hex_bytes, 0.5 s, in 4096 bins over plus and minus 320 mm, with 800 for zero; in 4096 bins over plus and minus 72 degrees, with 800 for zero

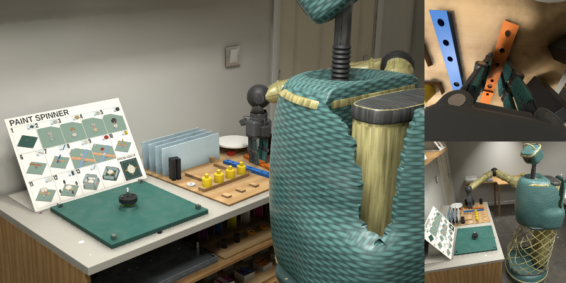R 163 702 2083, 0 100 -1, 87 0 50, 24. Base. Camera 731, 0 29 96, 100 1 0

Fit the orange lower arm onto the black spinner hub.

7F47D171980380185DE0E800800800
